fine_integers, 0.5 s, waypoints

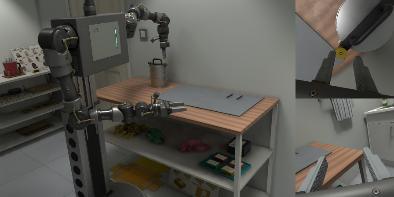R 476 137 932, 80 61 0, 61 -80 0, 64. L -17 811 1039, 0 0 -100, -43 90 0, 33. Base. Camera 1097 -1074 1438, -54 78 -32, 83 55 -7
47571,13685,93242,-18447,-6195,-18475,6372,-1655,81148,103870,7004,-30606,-63,3269,0,0,0

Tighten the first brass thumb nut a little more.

47571,13696,93205,-18438,-6194,-18492,6372,-692,81074,102215,11441,-29243,43,3269,1,-1,0
